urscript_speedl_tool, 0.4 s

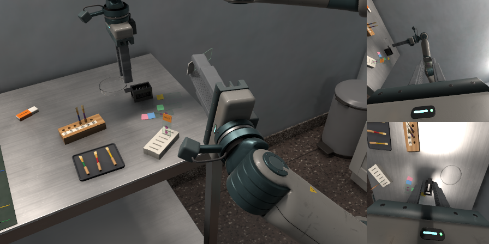R -177 581 923, 3 100 -5, -37 6 93, 35. L 21 357 584, -29 -12 95, 13 -99 -8, 26. Camera 678, -1 64 77, 100 2 0

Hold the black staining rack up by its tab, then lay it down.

speedl(in_tool([0.000, 0.000, 0.016, -0.04, 0.00, 0.00]), a=5) # right
rq_move(184) # right
speedl(in_tool([0.000, 0.000, 0.000, 0.00, 0.00, 0.00]), a=5) # left
rq_move(207) # left
